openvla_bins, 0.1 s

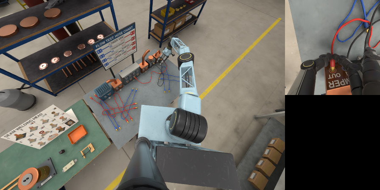R 288 -465 1276, -16 51 85, -75 49 -44, 0, tips 0 -13 177, 30 105 172, 0 9 179, -30 95 176. Base. Head 5 68. Camera 1060, 0 -38 -92

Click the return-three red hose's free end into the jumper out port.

128 128 128 129 128 128 0 128 128 128 128 128 128 128 128 128 128 128 128 128 128 128 128 128
